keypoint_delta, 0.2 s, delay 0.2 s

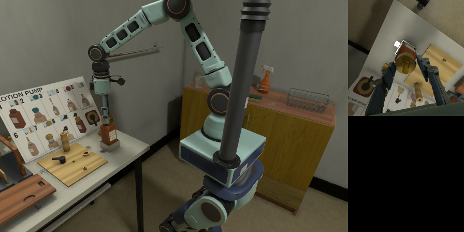R -287 448 861, 0 100 0, 21 0 -98, 57. Camera 622, 2 45 89, 100 -4 0

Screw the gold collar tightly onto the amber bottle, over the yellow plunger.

R500500501449500463551500537
